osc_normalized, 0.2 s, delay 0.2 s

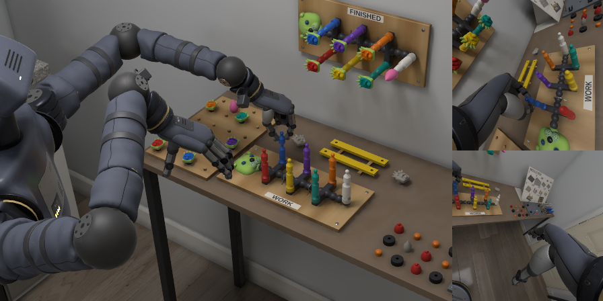R 432 -88 324, 0 0 -100, 100 0 0, 96, tips 15 -12 123, 21 106 124, 4 106 125, -13 107 122, -28 104 102. L 636 301 113, 4 0 -100, -100 0 -4, 3, tips 15 -36 124, 15 -62 125, 7 -45 63, -10 -43 56, -22 -42 51. Base. Camera 485 -1261 1205, 1 81 -58, 100 -5 -7

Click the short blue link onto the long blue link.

[0.000, 0.000, 0.000, 0.000, 0.000, 0.000, -1.00, 0.000, 0.000, 0.000, 0.000, 0.000, 0.000, 0.000, 0.000, 0.000, 0.000, 0.000, 0.000, 0.000, 0.000, 0.000, 0.000, 0.000, 0.000, 0.000, 0.000, 0.000, 0.89, 0.000, 0.040, 0.006, 0.000, -0.039, 0.005, 0.000, 0.000, 0.000, 0.000, 0.000, 0.000, 0.000, 0.000, 0.000, 0.000, 0.000, 0.000]
